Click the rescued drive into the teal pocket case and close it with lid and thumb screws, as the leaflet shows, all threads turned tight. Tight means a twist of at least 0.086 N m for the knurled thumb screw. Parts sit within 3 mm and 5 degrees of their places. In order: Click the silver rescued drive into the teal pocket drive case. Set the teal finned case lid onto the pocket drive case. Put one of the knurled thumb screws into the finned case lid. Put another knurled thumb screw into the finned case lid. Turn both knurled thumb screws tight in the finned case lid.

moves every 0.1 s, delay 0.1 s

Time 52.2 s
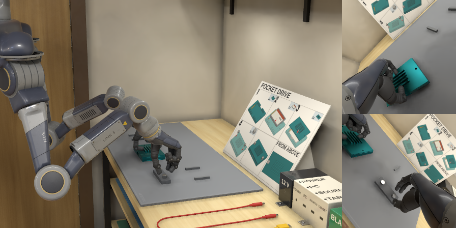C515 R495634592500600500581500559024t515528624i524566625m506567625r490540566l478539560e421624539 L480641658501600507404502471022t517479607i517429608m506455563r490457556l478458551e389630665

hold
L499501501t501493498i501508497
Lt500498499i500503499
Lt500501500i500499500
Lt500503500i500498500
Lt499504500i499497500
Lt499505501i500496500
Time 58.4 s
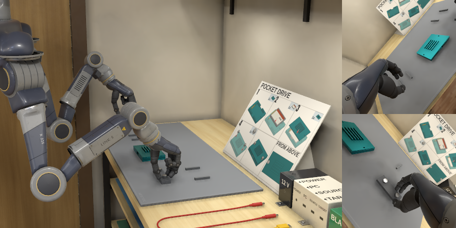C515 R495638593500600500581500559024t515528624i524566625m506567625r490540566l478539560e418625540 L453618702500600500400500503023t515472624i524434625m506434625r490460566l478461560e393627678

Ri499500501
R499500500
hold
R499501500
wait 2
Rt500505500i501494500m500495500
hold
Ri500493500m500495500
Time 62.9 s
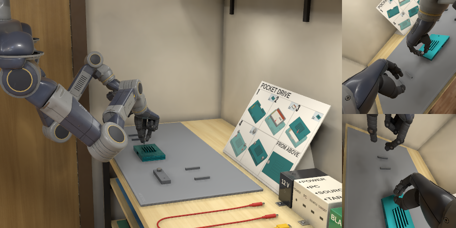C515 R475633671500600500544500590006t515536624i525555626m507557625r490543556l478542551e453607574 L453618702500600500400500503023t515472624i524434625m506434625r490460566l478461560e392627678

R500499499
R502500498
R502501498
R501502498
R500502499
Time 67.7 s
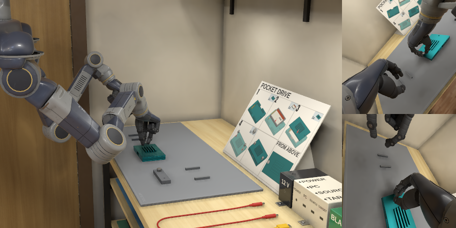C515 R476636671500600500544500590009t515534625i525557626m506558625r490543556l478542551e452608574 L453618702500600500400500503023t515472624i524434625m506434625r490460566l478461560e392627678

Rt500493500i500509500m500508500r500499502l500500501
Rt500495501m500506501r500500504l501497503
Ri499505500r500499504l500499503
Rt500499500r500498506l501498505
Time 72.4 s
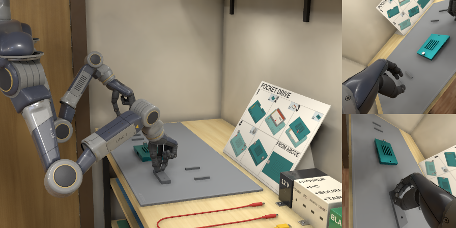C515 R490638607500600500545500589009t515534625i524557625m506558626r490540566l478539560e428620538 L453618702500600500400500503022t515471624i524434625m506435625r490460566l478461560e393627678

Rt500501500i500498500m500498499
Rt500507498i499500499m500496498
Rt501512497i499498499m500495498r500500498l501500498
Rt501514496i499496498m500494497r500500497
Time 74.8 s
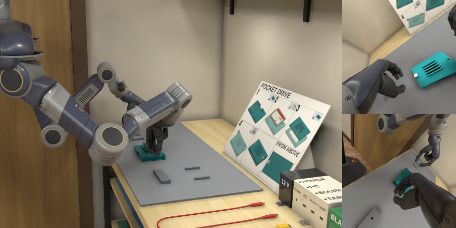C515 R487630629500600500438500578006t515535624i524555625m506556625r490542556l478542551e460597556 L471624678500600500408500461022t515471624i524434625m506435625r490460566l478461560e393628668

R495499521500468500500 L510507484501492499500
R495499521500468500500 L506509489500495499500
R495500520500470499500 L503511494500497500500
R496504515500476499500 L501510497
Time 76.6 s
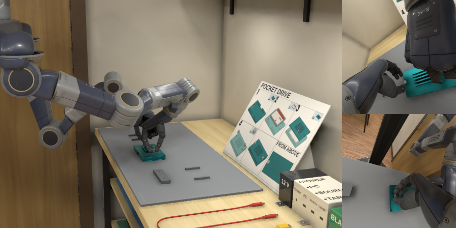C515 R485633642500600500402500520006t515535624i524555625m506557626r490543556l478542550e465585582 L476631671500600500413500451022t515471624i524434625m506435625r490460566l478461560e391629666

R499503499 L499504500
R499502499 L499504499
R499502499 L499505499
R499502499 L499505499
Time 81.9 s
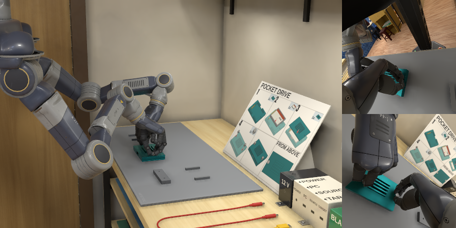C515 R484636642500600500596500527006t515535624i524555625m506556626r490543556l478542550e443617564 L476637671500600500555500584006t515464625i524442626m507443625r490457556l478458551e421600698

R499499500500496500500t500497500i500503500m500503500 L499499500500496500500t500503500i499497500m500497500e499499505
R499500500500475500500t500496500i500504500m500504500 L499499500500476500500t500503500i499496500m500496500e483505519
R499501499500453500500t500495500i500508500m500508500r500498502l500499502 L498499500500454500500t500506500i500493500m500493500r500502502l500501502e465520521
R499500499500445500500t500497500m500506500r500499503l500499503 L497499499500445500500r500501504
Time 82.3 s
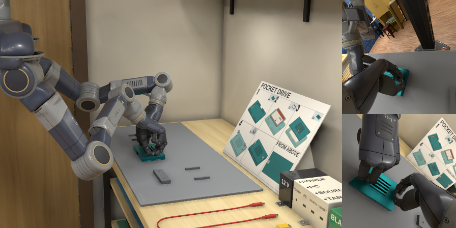C515 R484636642500600499586501551014t515531624i524559625m506560626r490543556l478542550e443617558 L476637672500600501532499595014t515468625i523438626m507439625r490457556l478458551e413604704

R499499499501444500500r500498507l501498506 L498499498500444499500m500497500r500503504l501502506
R500499499501445501500l501499503 L499499499500445499500i500499500r500501506l501501503
R501499499501446501500m500501500 L500499499499447500500i500501500r500501503
R501500499501446501500r500500502l501499503 L500500499499447500500r500500502l501501503
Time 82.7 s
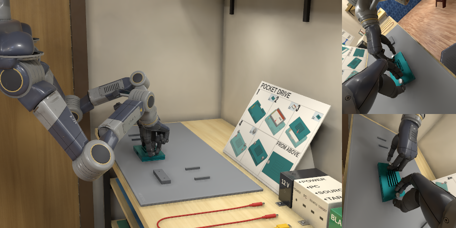C515 R484637642500600499530501596021t515529624i524565625m506565625r490540562l478540555e448611552 L475637671500600501459499591023t515472625i524434626m507435625r490460561l478460556e399616702

R500500499501445501500r500500502l501498503 L499500499500445500500r500500502
R499499500501444501500r500500502 L498499499501444500500
R499499500501443500500i500501500r500500502l500500502 L499499499501443500500r500500502l500500502
R500500500501442500500 L499500499500443500500r500500502
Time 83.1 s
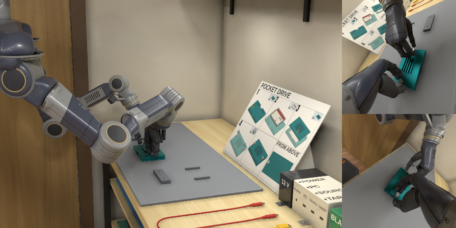C515 R485637642500600499449501586021t515528624i524565625m506565625r490540564l479538558e459600560 L475636671500600500405500531022t515472625i524435626m507435625r490460564l479461558e387626690

R500500501500442500500r500500501 L499500498500443500500
R499498501500457500500 L499500499501457500500
R499498500500481500500 L499500499501481500500
hold
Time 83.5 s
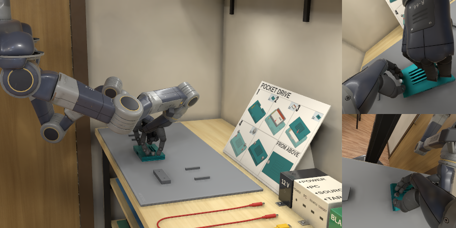C515 R485636643500600500403500524022t515528624i524566625m506566625r490540566l479539559e465586581 L476636671501600499411500454022t515472625i524435626m507435625r490460566l479461560e389627683

L499499499501500501500
L500499499
hold
L499500500500500500500
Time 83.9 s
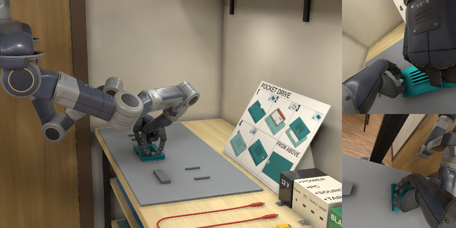C515 R485636642500600500402500520022t515528624i524566625m506566625r490540566l479539559e465585582 L476636671500600500413500451022t515472625i524435626m507435625r490460566l479461560e391627683

hold
R498500499t500505500i500496500m500495500 Lt500494500i500506500m500505500
R497500499 L498500499
R497501500i500496500m500495500e502497501 L498501498t500494500i500507500m500505500
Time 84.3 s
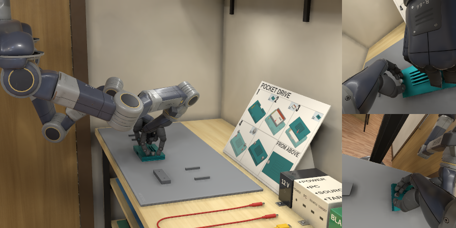C515 R485636642500600500402500520018t515531624i524564625m506564625r490540566l479539559e465585582 L476636671500600500413500451017t515470625i524437626m507437625r490460566l479461560e391627683

Rt500504500i500496500m500495500 L498501499t500494500i500507500m500505500
R499500499500500500500t500499500i500496500m500495500 Lt500495500i500507500m500505500
Ri500496500m500495500 Lt500495500i500502499m499500500
Ri500495500m500495500 Lt500495498i499504498m499502498
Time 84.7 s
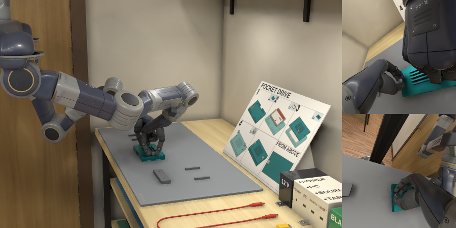C515 R484637642500600500402500520010t515532624i524558625m506557625r490540566l479539559e465585581 L475637671500600500413500451007t515465625i524444627m507441626r490460566l479461560e390627683

Ri500495500m500500499 Lt501490496i498506497m499504497r500500498l500500498
Ri500495500m500501500 Lt501487495i498509497m500508497r500500497l501500497
Lt501490496i498508497m500506498
Rt501506499i499498499m500496499 Lr500500497l501499497
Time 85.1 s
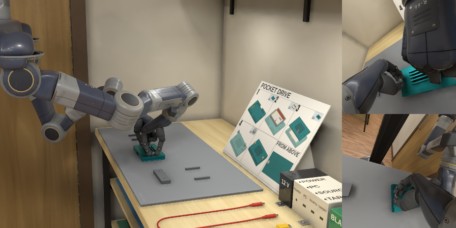C515 R484636642500600500402500520009t515531624i524554626m506557625r490540566l479539559e465585581 L475637671500600500413500451006t516463624i524444626m506442625r490460563l479461557e390627683

Rt501511497i498496498m500494498r500500497l500501498 Lr500500497
R500500499500506500500t501514496i498495497m500492497l501500497 L499499500500506500500t500489497l500500498
R499501499500527499500t501512496i498494497r500500497l501500497 L499500500500527500500r500500497l500500498
R499501499500548499500i499493498r500500497l501501498 L499500500500548500500
R499500499500557500500i499494498r500500497l501500498e486534448 L499500500500557500500t500487496r500499497l500499498
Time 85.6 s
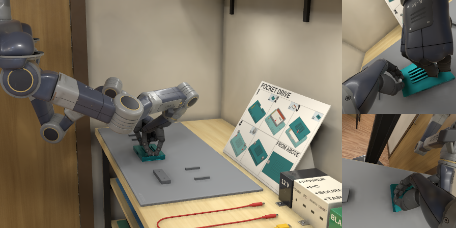C515 R484637642501600500411501546006t515533624i523554625m507555625r490540563l479539556e464592570 L475637671500600500403500477005t516464624i524444626m506442625r490460560l479460554e386628685

R500500499500558500500t502512496l500500498 L500500500500558500500l500499498
R500501499500557500500r500500497l500500498 L500500500500557500500l500499498
R499501499500557500500 L500500500499556500500r500499498e522479532
R499500499500555500500m499493497r500501497l500501498 L500500500499555500500
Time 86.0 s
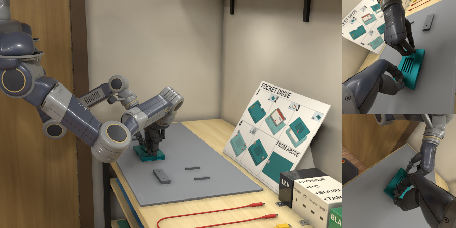C515 R484637642500600499468501595006t514534624i524553625m507555625r490540560l479539554e456603556 L475637671499600501414499550005t515464624i524444625m506442625r490459558l478459552e389625692

R499500499500554500500 L500500500499554500500
R499500500500553499500 L500500500499554500500r499498499l500499499
R499500500500553499500t503512497r500501499l500501499 L500500500500554500500
R499500500500555500500e493511523 L500500499500555500500
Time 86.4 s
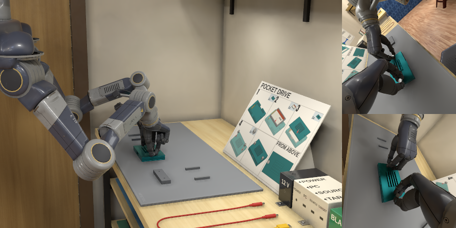C515 R484637642500600500548500588006t514533624i524553625m507555625r490541557l479540552e446613552 L475637671500600500479500598005t515464624i524444625m506442625r490458556l478459551e403613703

R499500500499557500500 L500500499500557500500e545458498
R499500500499543499500r499501499l500501499 L500499499499542500500e533464498
R498499500500520499500 L500499499499519500500
R498499500500505499500
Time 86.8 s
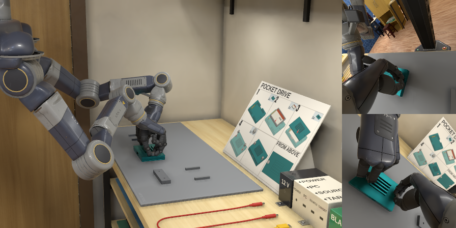C515 R485637642499600500595501531006t514533624i524553625m507555625r490542557l478542551e444616563 L476637671500600500552500586005t516464625i524444625m506443625r490457556l478458551e419597703

hold
Ri499496499r500501500
Rt502506498i499498499m500496498 Lt500494498i499503499m500502499
Rt500499500i500500499m500501500r500499500 L499498499t500501500i500499500m500499500e502496502
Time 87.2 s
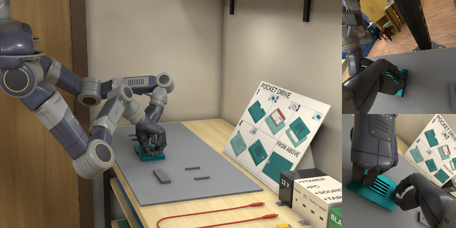C515 R485637642500600500596500526006t514534624i524554625m507555625r490543556l478542551e444616564 L476637671500600499555500583005t516464625i524444625m506443625r490457556l478458551e420596703

Rt500498500i500502500m500502500r500499500 Lt500502500i500498500m500498500e502495503
R498498500t500497500i500503500m500503500 Lt500502500i500497500m500497500
R499499500500484500500t500496500i500504500m500504500 L499499500501484500500t500503500i500496500m500496500e490505508
R499500500500460501500t501495500i500509500m500508499r500499502l500499502 L498500500501460500500t500506500i500492500m500494500r500502502l500501502
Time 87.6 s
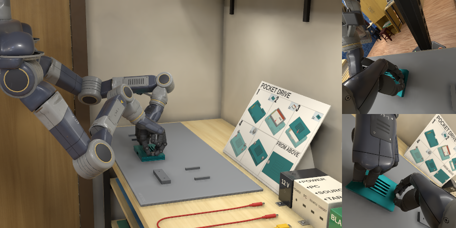C515 R484636643500600500595500530011t514531624i524556625m507559626r490542556l478542551e444616564 L476637671500600500553500585011t516467625i524441626m506440625r490457556l478458551e420595704

R499500499500448501500t501498500m500508499r500499503l500499503 L497500499500448500500i500494500r500501504l500501503
R499499498500446500500m500506500r500499507l501498506 L498499499499446500500r500502507l501502506e457532506
R500499498501447500500l501499503 L499499499500447500500t499501500r500501506l501501504e459533496
R501499498501447500500i500501500m500499500l501498503 L499499499500447500500r500501503
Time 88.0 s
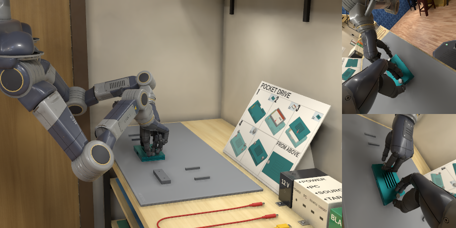C515 R484637642500600498548501588022t515528624i524564625m507566625r490540561l478540555e446613553 L476637671500600500479500598022t516472625i524435626m506435625r490459561l478460555e404607709

R501499498501447500500m500499500r500500502l501499503 L499500499500447500500r500500502l500500502
R501499499501445501500r500500502 L499499499500446500500r500500502
R500500500501444501500r500500502l500500502 L499499499500445500500
R500499500501443501500r500500502l500500501 L499500499500444500500r500500502l500500501
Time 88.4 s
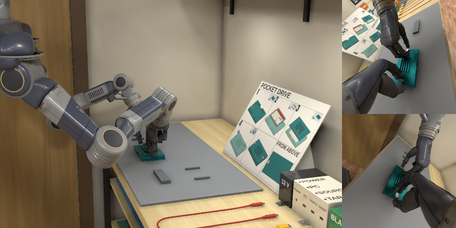C515 R485637642500600499468501595022t515528624i524565625m507565625r490540565l479539559e455603553 L476636671499600500414500550022t515472625i524435626m506435625r490459564l478460558e389620701

R500499500500443501500l500500501 L499500498501443500500
R500499500500442500500 L499500498501442500500l501500501
R499499500501447500500 L499500499501447500500
R499498500500469500500 L499500499501469500500
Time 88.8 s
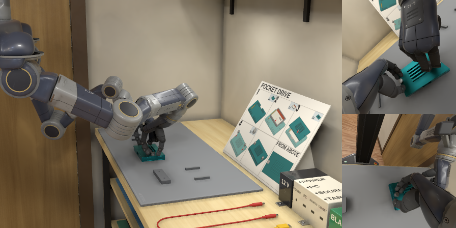C515 R485636642500600500404500528022t515528624i524565625m507565625r490540566l479539560e465586579 L476636671501600499409500459022t515472625i524435626m506435625r490459566l479460559e390626688

L499499499501490500500l500501501
R499500498500499500500 L499500499
R499500498500500500500
R499500499
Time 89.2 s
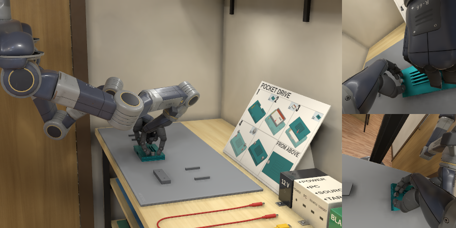C515 R485636642500600500402499520022t515528624i524565625m507565625r490540566l479539560e465585582 L476636671501600500413501450022t515472625i524435626m506435625r490459566l478461560e391625688

L499500499
hold
L499500499
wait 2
L499500500t500497500i500502500
R498500499t500504500i500497500m500496500e501497499 L498501500t500493500i500506500m500504501
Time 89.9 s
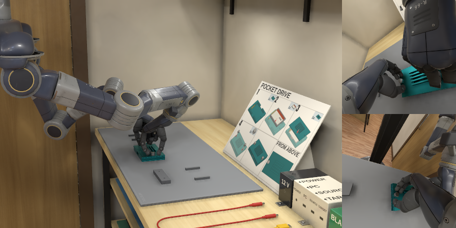C515 R485636642500600500402500520022t515528624i524565625m507565625r490540566l479539560e465585582 L476637671501600500413500451022t515472625i524435626m506435625r490459566l478461560e391625688

R496501498
Rt500504500i500497500m500496500 L499501499t500493500i500506500m500505500
Rt500504500i500496500m500496500 Lt500493499i500506499m500506499
Rm500496500 Lt500493499i500507499m500506499
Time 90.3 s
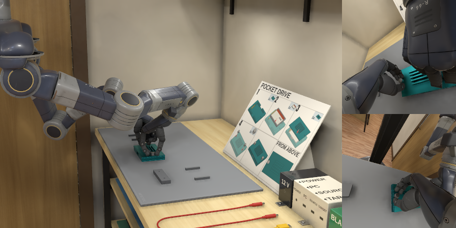C515 R484637642500600500402500520015t515532624i524562625m507561625r490540566l479539560e465585581 L475637671501600500413500451011t514466625i524441626m506439626r490459566l478461560e391626687

Rt501499500i500496500m500496500 Lt500493500i500501500m500503500
Ri500496500m500496500 Lt501494498i499503499m500501499
Ri500496500m500495500 Lt501489496i498504498m500503498r500500498l501499498
Rt500499500i500496500m500495500 Lt502486494i498508497m500506496r500500497
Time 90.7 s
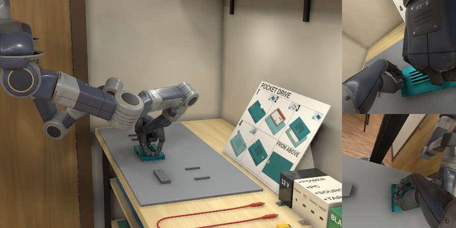C515 R484637642500600500402500520011t515532624i524558625m507557625r490540566l479539560e465585581 L475637671501600500413500451007t515464626i524442626m506441626r490459566l478461560e391626688

Ri500496500m500501500 Lm500506497l501500497
Ri500496500 Lm500506497r500500497l501500497
R500500499500504500500t500503500i499500500m499498500 L499500500500504500500r500500497
R500501499500525499500t501508499i499498499m499495499r500500499l500500499 L499501500500525501500l500500498e489501509
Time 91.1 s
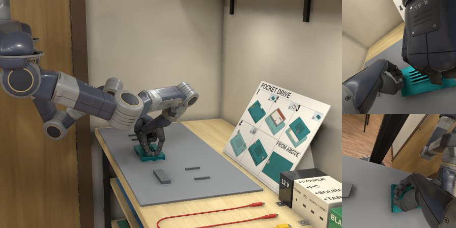C515 R484636642500600500402500521010t515530624i524554626m507557625r490540566l479539560e465585580 L475637671501600500413500452005t515463624i524443625m506441625r490459562l479461556e391626688

R500501499500547499500t501512497i498496498m499492498r500500497l501500497 L499501500500547501500r500500497l500500498
R500501499500556500500t502513496i499494498m500493497 L499501500500556500500
R500501500500558500500t502513496i499493498m500492497r500500497e481532451 L499501500500558499500m500505498r500499497l500499498
R500501500500558500500r500500497l501500497 L499501500500558500500
